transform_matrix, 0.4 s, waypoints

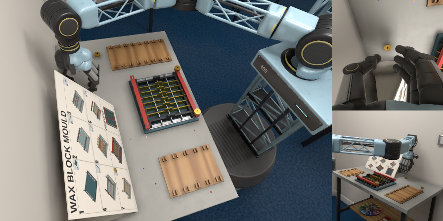R 807 -331 897, 1 4 -100, -95 32 0, 34, tips 0 -30 176, 30 28 178, 0 27 178, -30 27 178. Camera 836 243 1610, -32 -40 -86, -88 46 11
matrix: -0.317 -0.948 0.013 0.807 -0.947 0.318 0.038 -0.331 -0.040 0.000 -0.999 0.897; gripper: 0.034; thumb: 0.000 -0.030 0.176; index: 0.030 0.028 0.178; middle: 0.000 0.027 0.178; ring: -0.030 0.027 0.178

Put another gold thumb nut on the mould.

matrix: -0.410 -0.912 0.001 0.807 -0.912 0.410 0.002 -0.331 -0.002 0.000 -1.000 0.820; gripper: 0.035; index: 0.030 0.029 0.178; middle: 0.000 0.028 0.178
